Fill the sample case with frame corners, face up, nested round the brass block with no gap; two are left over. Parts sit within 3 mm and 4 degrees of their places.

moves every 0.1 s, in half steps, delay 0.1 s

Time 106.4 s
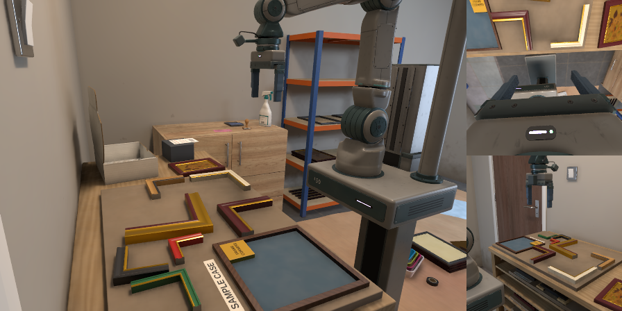C517 R522522468499600500457500590110e606447491

hold
B505500499
B518500495
B534500491
B545499488
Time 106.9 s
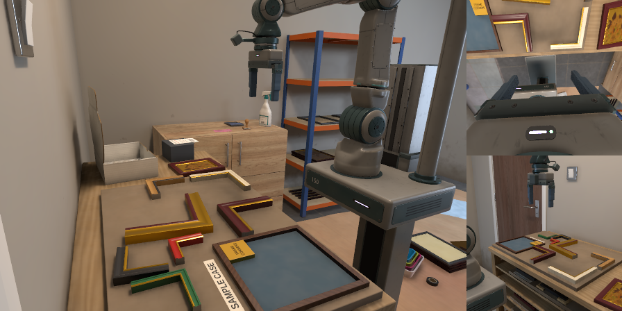C517 R518522467499600499457500590110e603447490

B546499488
B537500491
B521500496
hold
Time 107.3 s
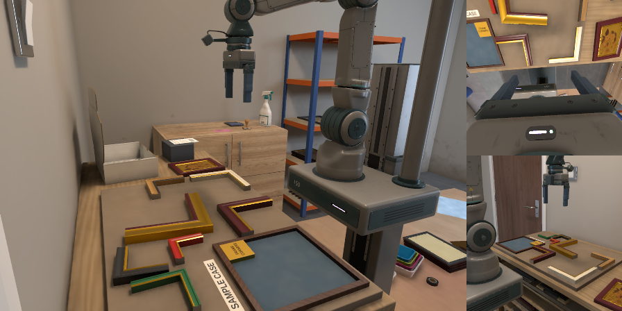C517 R501522462500600500460500592110e587447483

hold
hold
hold
hold
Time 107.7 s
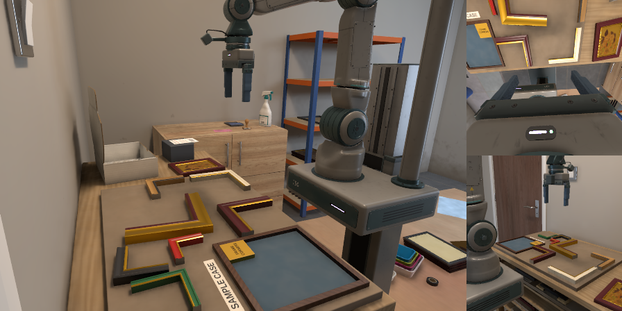C517 R501522463499600500460500592110e585447483

hold
R495506491500494500460
R489516476500486500460
R480532455500474500460
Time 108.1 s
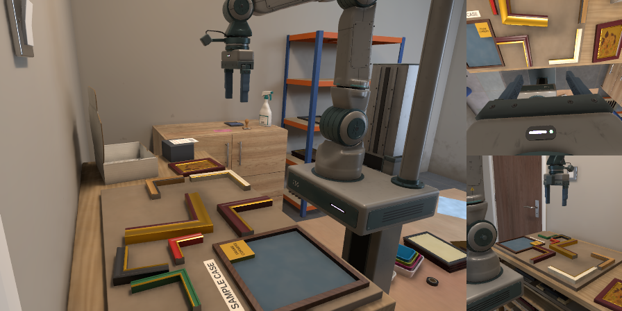C517 R500523462499600500457500590075e585447482

R472544438500464500468
R464556421500454500500
R459564412500446500500
R458566408500444500500
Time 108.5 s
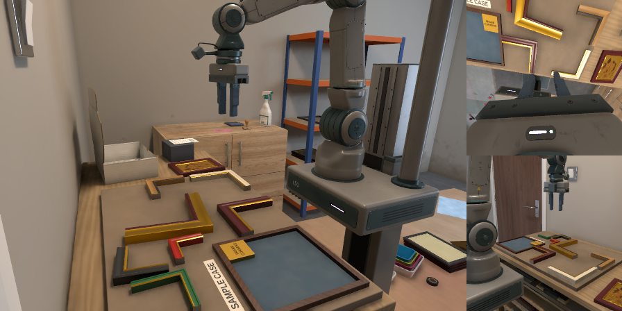C517 R494533447500600500434500575038e575448478

R458566406500444500500
R458566406500444500500
R458566406500444500500
R458566408500444502500
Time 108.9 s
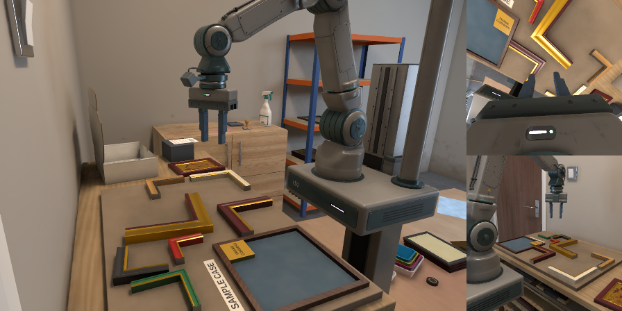C517 R485547428500600500409500542038e558452468

R458566408498444502500
R458568408498444500500
R458570408500444500500
R459578412500448500500
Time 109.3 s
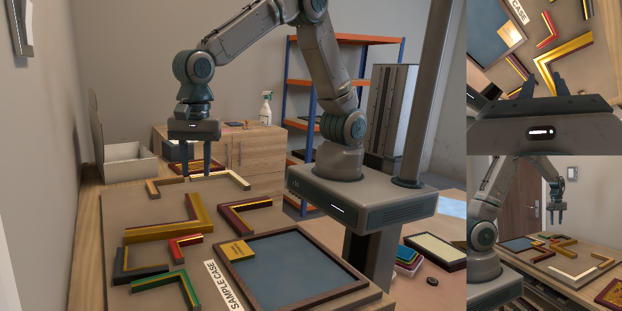C517 R477561408500600500400500502038e542462456

R463584418500452502500
R469584433498458502500
R475576446498466500500
R484554466500478500500
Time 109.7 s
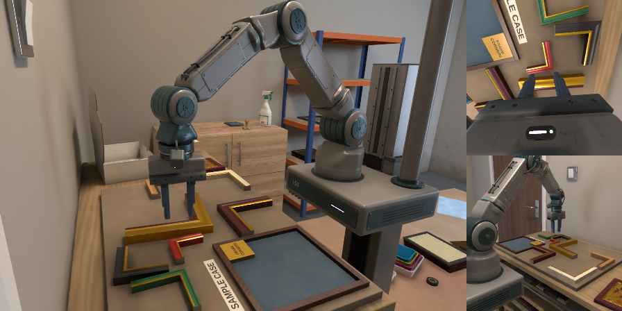C517 R470578392500600500405500469038e528476445

R491532481500490502500
R497514494500496502500
R498506498
hold
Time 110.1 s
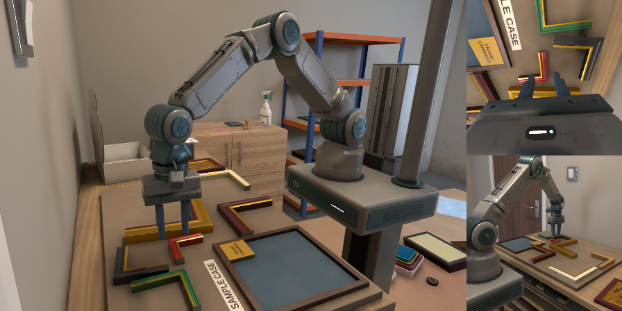C517 R468585388500600500408500462038e523483441

hold
hold
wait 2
R502510500
R502522498498500500500
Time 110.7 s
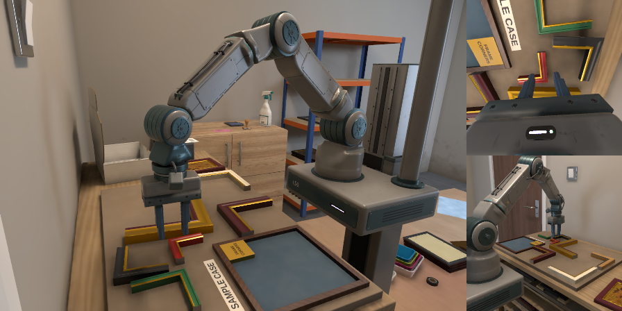C517 R468585388500600500407500462038e523483441

R502532498
R502534498
R502526498
R502516500
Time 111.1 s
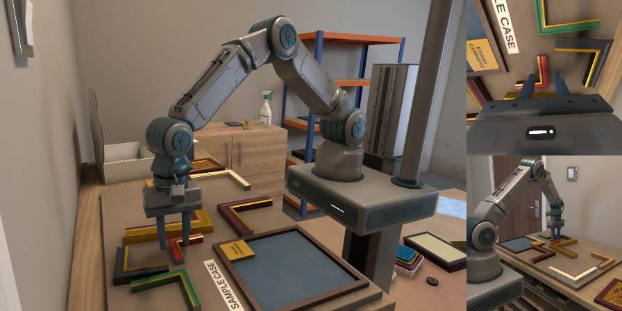C517 R469592387500600499407500462038e521485440

R500508500
hold
R500500500
hold
hold
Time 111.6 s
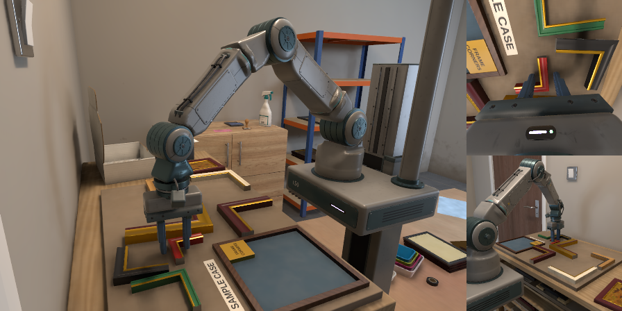C517 R469593387500600499407500462038e521486440

hold
R500500500500500500462
hold
hold
hold
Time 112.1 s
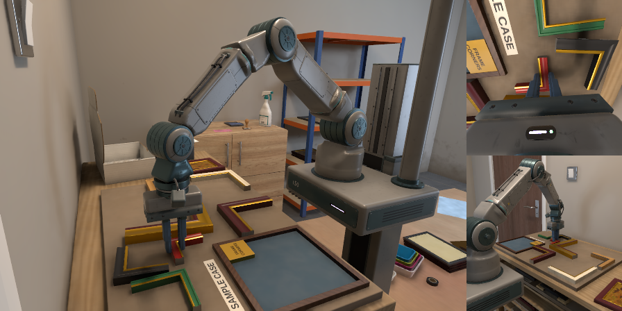C517 R469593387500600499407500462017e521486440

R500494500
R500484500
R500470500
R500460500
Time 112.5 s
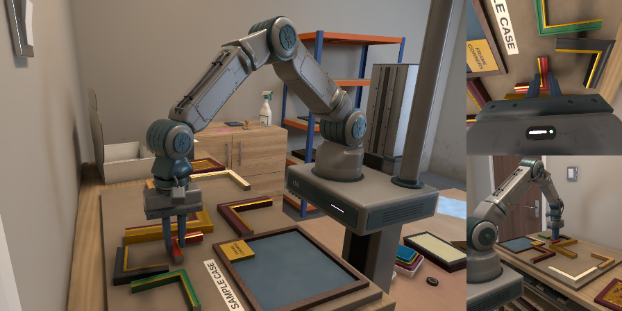C517 R469591387500600499407500462017e521486440

R504458501500510500500
R514464500500526500500
R524476499500548500500
R532490500500566500500
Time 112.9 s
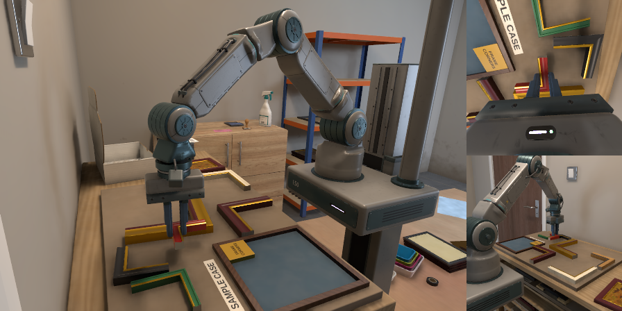C517 R471583387500600499403500474017e524481441

R538498501500576500500
R540500499500580500500
R540498499502582500500
R540500499502582500500
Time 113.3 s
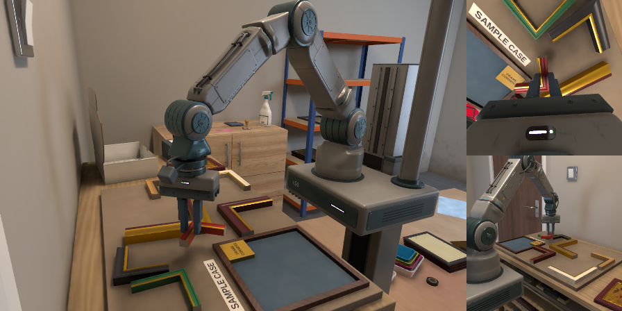C517 R479583387500600499404500529017e532476438

R540500499500582500500
R540498501500580500500
R538498501500580500500
R538500499500582500500
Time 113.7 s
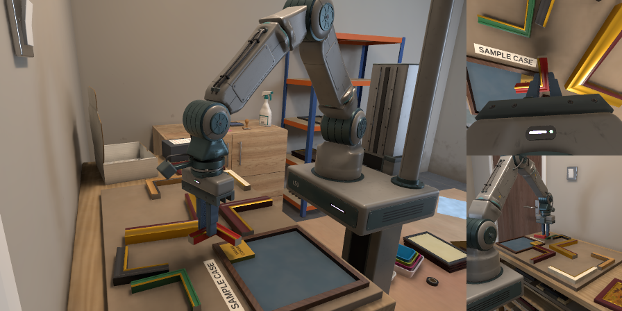C517 R487582387500600500437500578017e540473435

R540500499500582500500
R540500499500582500500
R540498501500582500500
R538500501500580500500
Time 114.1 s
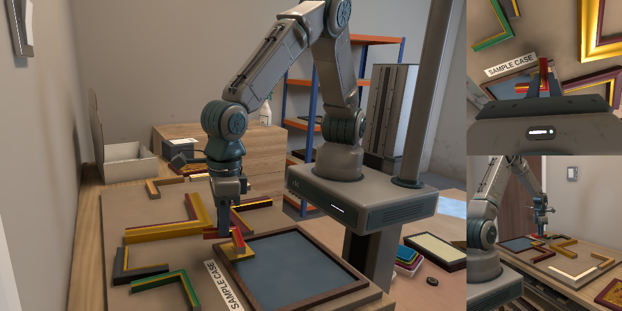C517 R496583387500600500492500600017e548470432

R538500499500580500500e545492482
R540500499500582500500
R540500499500582500500
R538502501500582500500
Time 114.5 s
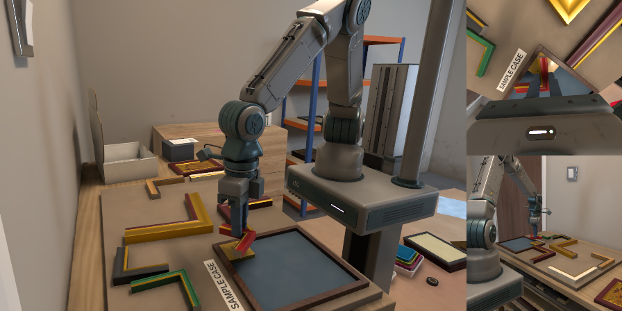C517 R504583387500600500549500587017e557468429

R536510499500576500500
R534518499502568500500
R526518499502552500500
R516514500500534500500
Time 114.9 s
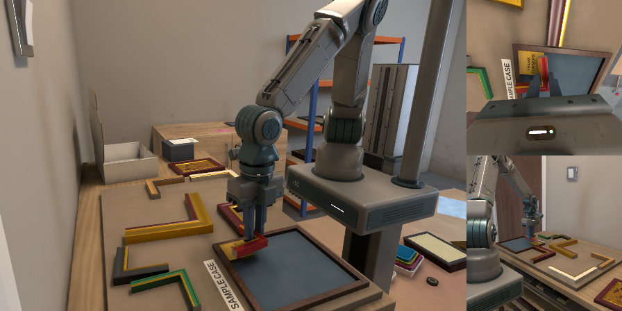C517 R511585387500600500586500551017e564468425

R508508501500518500500
R504504503500508500500
R502500500500504500500
hold
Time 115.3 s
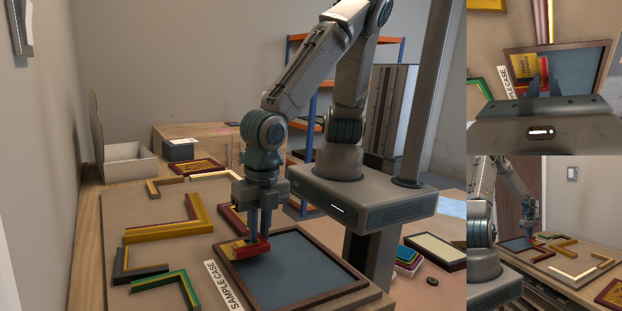C517 R513587387500600500592500540017e566469424

hold
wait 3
R498512502
R496524501498500500500
R498524502
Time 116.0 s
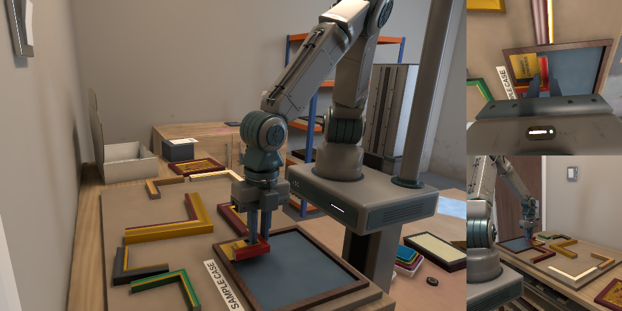C517 R513588387500600500592500539017e566469423

R500518502
R500512500
R498510500
R496506501
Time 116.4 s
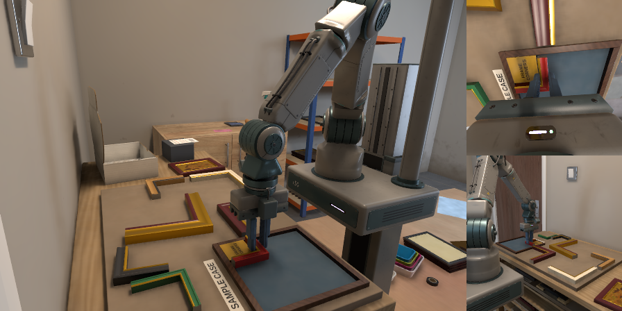C517 R513592387500600499592500539017e564471422

R496504503
R494502503
hold
R496500501
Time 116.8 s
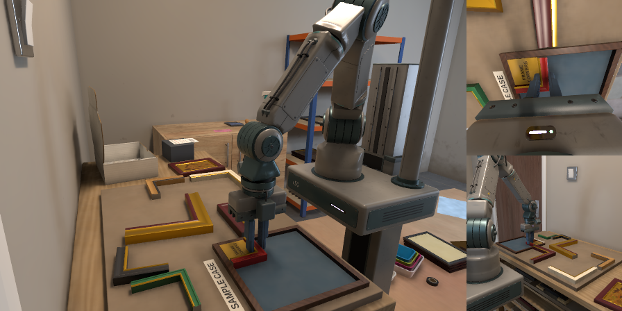C517 R512593388501600499592500540017e563472422

R496500501500500502500
hold
hold
R498500500500500500525
hold
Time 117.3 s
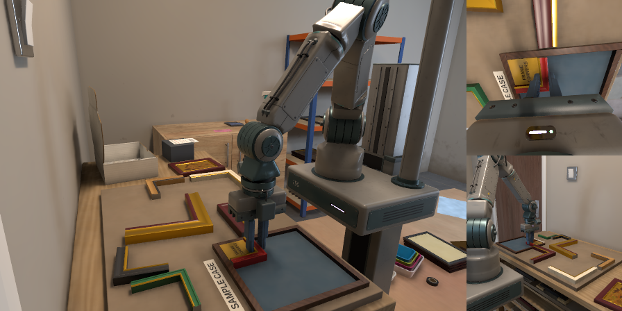C517 R512593388500600499592500540017e563472422

hold
R502496500
R500484500
R494470499
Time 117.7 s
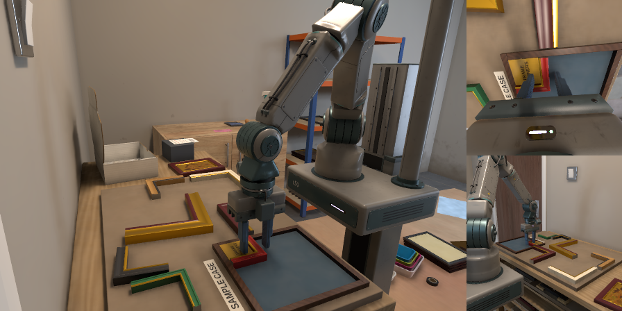C517 R512593388500600499592500540042e563472422

R467460493500502500500
R433458485500504500500
R398472476500506500500
R375490471500508500500
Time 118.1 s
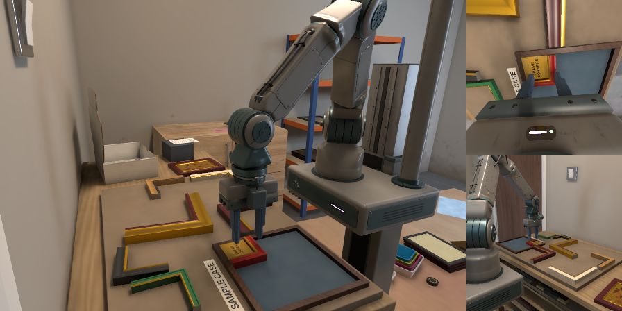C517 R505585386500600499592500539042e562471423

R363500467502510500500
R361502467502508500500
R363500467500508502500
R365502470498508502500
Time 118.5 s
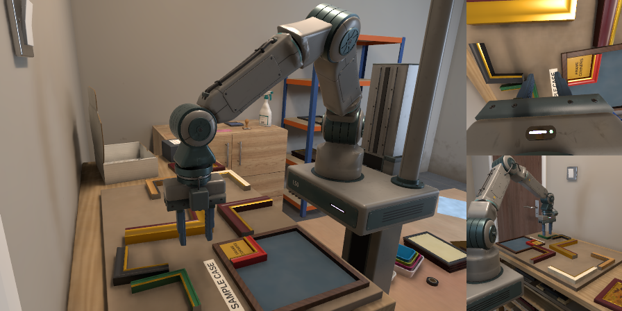C517 R477584379501600501594499533042e546485417

R377502471498508502500
R395504474500506500500
R428504480500504500500
R457504488
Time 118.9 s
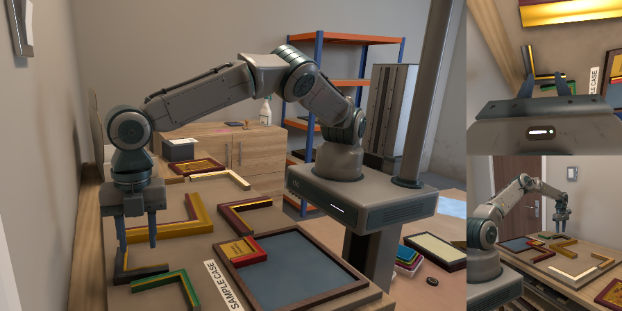C517 R452584373501600500596499528042e526506416

R481500493498502502500
R492498497
R496500497
hold
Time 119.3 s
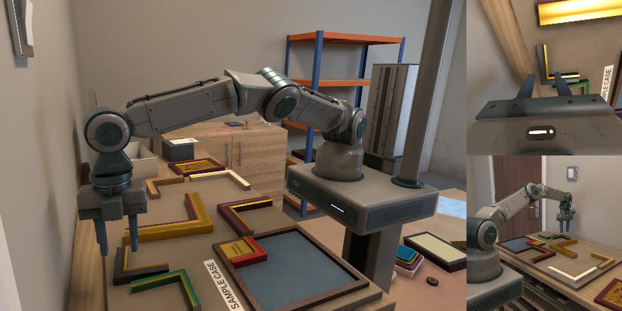C517 R446585372500600500596500526042e520515418

hold
hold
hold
R502510500
R502522500
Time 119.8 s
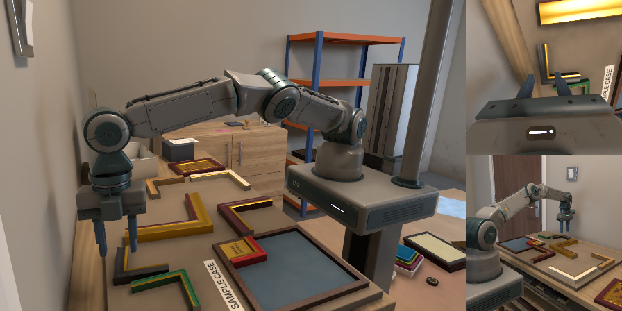C517 R446585372500600500596500526042e520515418

R504532501
R502534500
R502526500
R500516500
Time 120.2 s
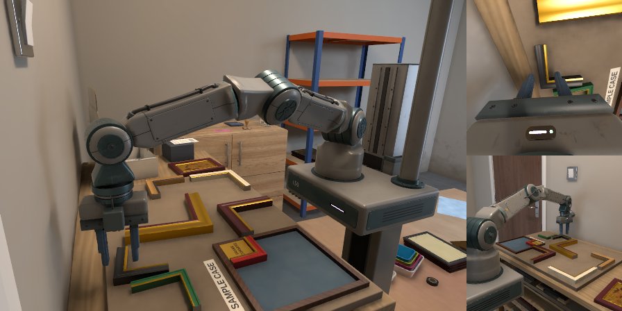C517 R446590371500600500596500526042e520517417

R500508500
hold
hold
hold
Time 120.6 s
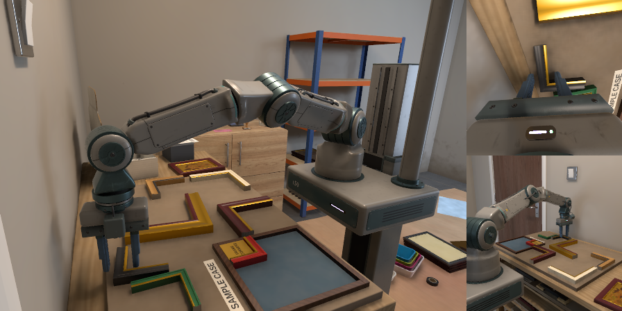C517 R446593371500600500596500526042e520518417

hold
R500498502500498500460
R500500502500498500460
R500500500500500500479
R500500500
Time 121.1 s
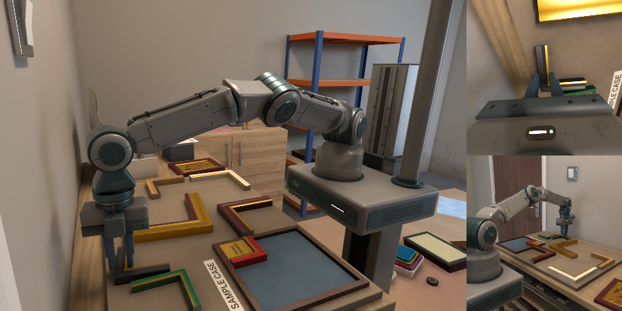C517 R446593371500600500596500527021e520517417

R500498500
R500490500
R500478500
R500464500
R504456501500498500500
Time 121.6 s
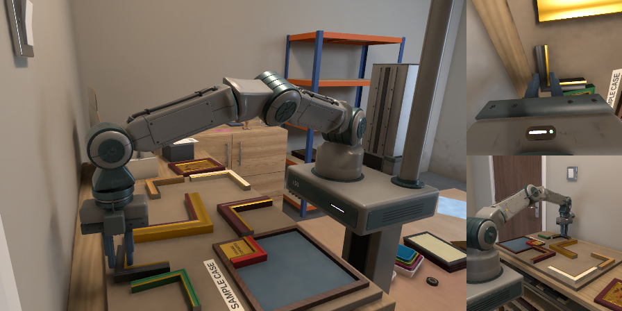C517 R446591371500600500596500527021e520517417

R522460503500484500500
R546470504500466500500
R576484504500448500500e566416487
R594494505500436500500
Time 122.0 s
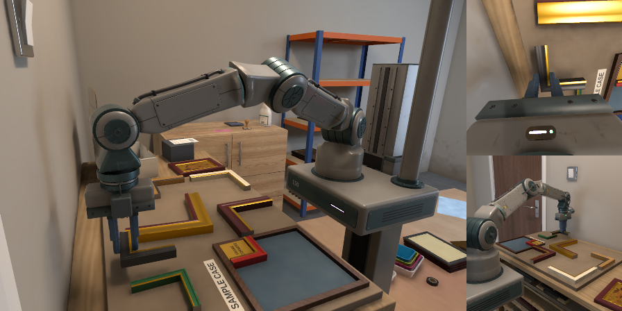C517 R451583372500600500592500538021e525507417

R602498506502430498500
R604498508502428498500
R604500508500428498500
R604500508500428498500
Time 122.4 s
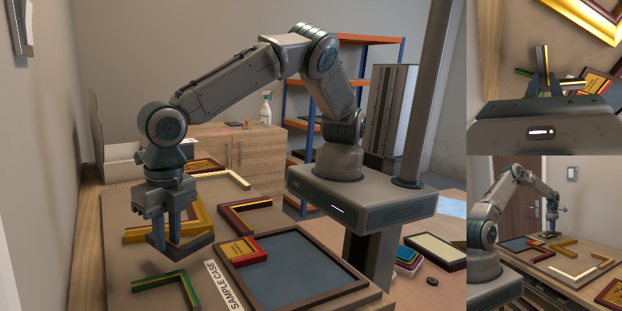C517 R471582373500600500563500577021e540489417

R602500508500430498500
R602500506500430498500
R602500508502428498500
R600502507502430500500
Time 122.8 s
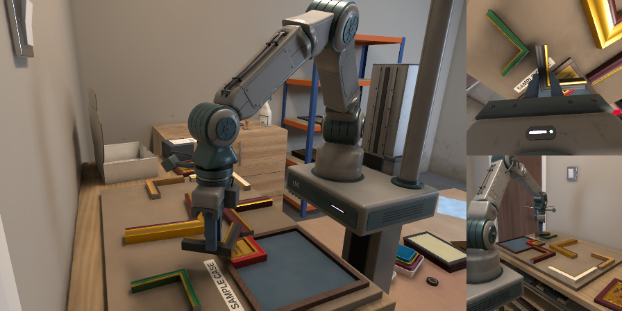C517 R493582375500600499517501599021e550477423

R590510506500436498500
R576516504500446498500
R552518503500464498500
R530514502500480500500
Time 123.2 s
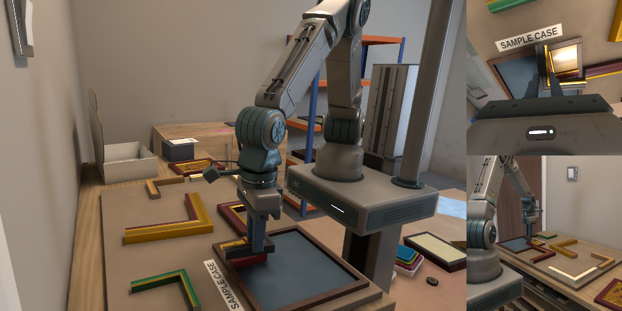C517 R512584376500600500470500595021e557470427

R514508500500490500500
R506502501
hold
R500500500500500500500
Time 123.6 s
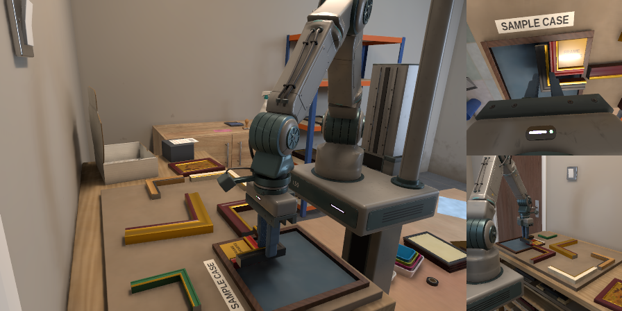C517 R516586376500600500460500592021e558469427

hold
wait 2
R500510502
R498522502
R498524500
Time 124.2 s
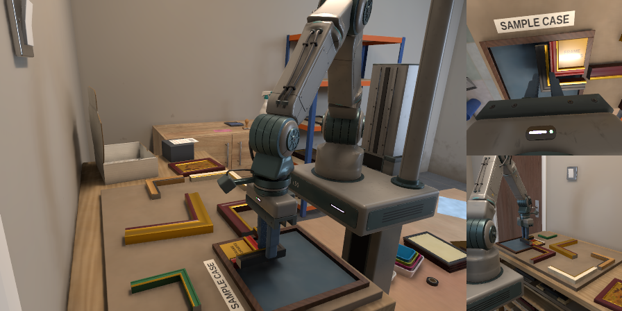C517 R516588376500600500460500592021e558470427

R498518500
R498510502
R496504503
R494500503
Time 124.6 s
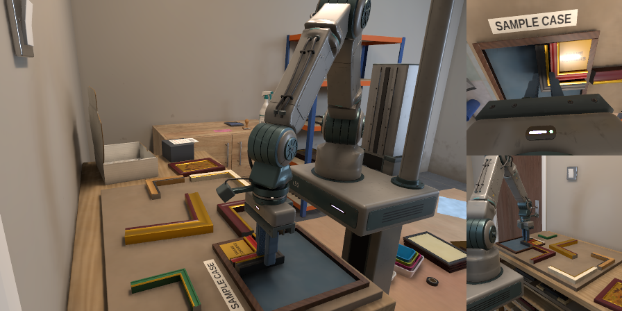C517 R516591376500600500460500592021e556471425

hold
R496500501
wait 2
R498502500500500500525
R500502500
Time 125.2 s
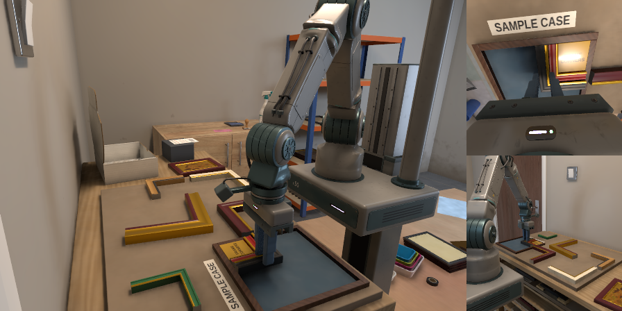C517 R515591377500600500460500592021e556472426

hold
R499498504
R499488504
R495474505500502500500
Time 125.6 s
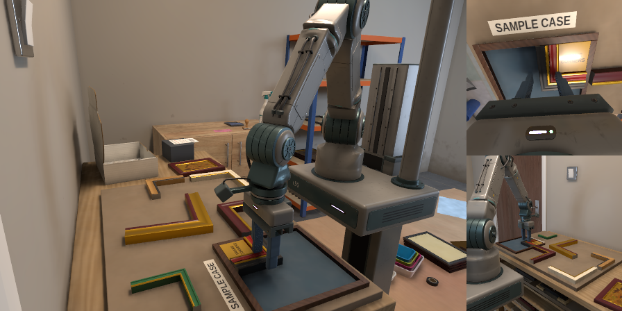C517 R515591377500600500460500592046e556472426

R479466523500512500500
R459468549500524500500
R440480575500534500500
R429492589500540500500
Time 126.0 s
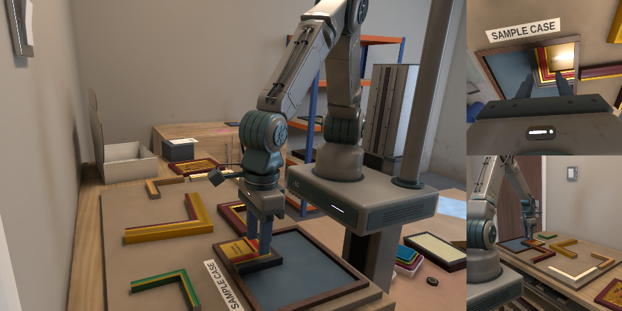C517 R511585382500600500468500595046e556468430

R424500597500544500500
R424500597500546500500
R424500597500544500500
R422500597500544500500
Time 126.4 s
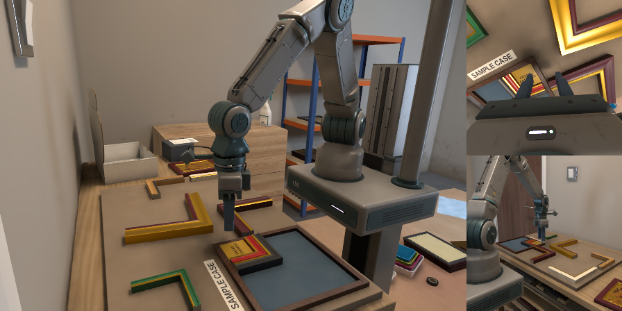C517 R495584401500600500499500600046e550467437

R422500597502544500500e466508516
R422500597502544500500e464512513
R425500595500544502500
R422500597500544502500
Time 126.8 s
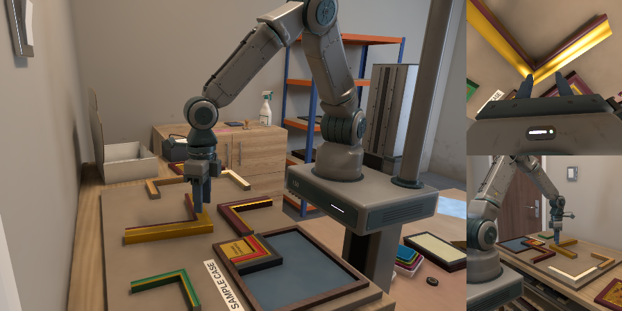C517 R479584421501600500531500595046e542468441

R424500597500544500500
R425500595500544500500
R422500597502544500500
R422500597502544500500
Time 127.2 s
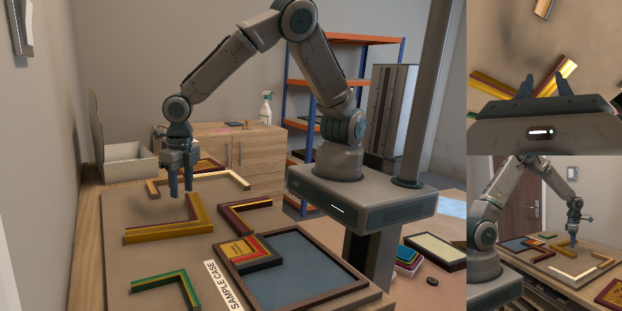C517 R462584441500600500560500580046e532472446

R423500595500544500500
R425500593500544502500
R432500586500540502500
R442500573500534502500
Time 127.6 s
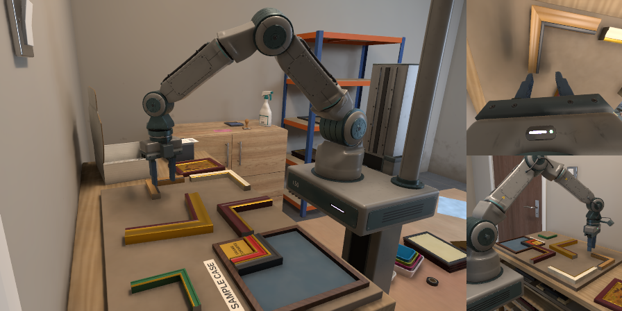C517 R446584461500600500582500557046e520480452

R459500551500524500500
R476502529500514500500
R490502513
R495498505502502502500
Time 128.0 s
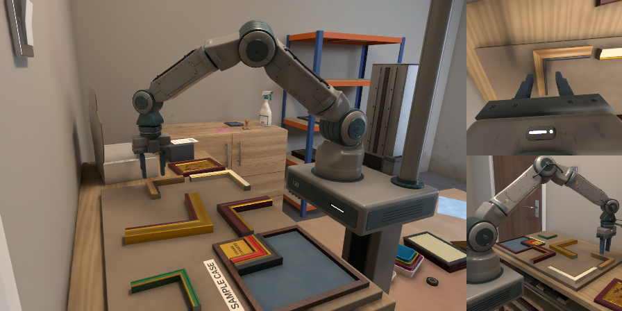C517 R436585473501600499591500540046e513486457

hold
R500500500
hold
hold
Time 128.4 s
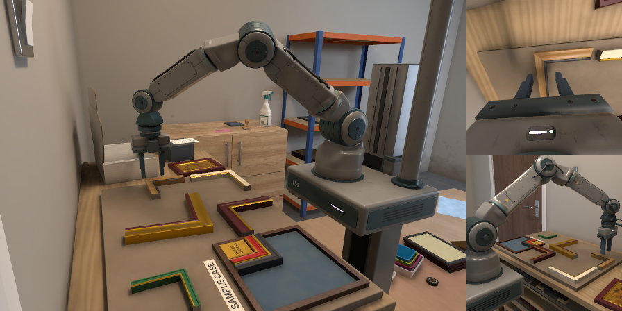C517 R436585474500600500592500540046e513486457

hold
R496510501
R494522501
R492532501498502498500
R494534501
